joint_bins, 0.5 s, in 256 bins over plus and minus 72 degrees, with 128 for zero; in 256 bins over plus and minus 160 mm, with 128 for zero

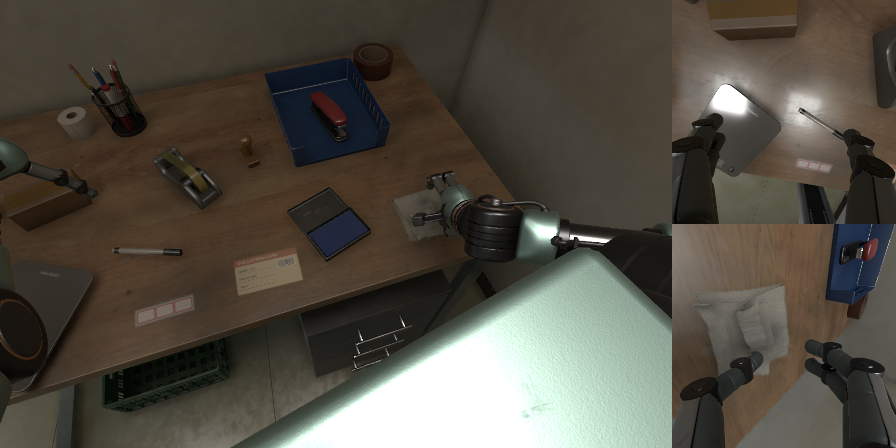R joints -42 66 135 -5 -63 76, 402 -423 70, 67 -32 -67, 68 -12 73, 45, tips 0 -32 145, 12 31 147, -12 31 147. L joints 56 0 58 0 -114 90, 657 237 160, 0 0 -100, 0 -100 0, 126, tips 0 75 145, 12 -74 147, -12 -74 147. Torso joints 779. Camera 116 -34 647, 48 -26 -84, -47 -88 0

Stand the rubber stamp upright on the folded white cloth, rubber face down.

170 117 112 194 92 80 92 128 128 128 128 128 128 128 128 128 128 128 128 128 128 128 255 128 128 128 128 128 128 128 128 128 128
